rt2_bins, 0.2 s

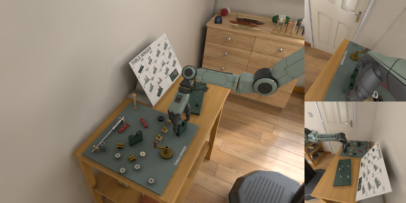R 596 289 72, -17 2 -99, 8 100 0, 61, tips 20 1 148, 20 110 150, 8 53 89, -13 48 80. Base. Camera 197 1043 976, 46 -59 -66, -80 -60 -2

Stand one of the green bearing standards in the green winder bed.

0 128 128 128 128 128 128 137 128 134 128 128 124 128 128 128 128 128 128 128 128 128 128
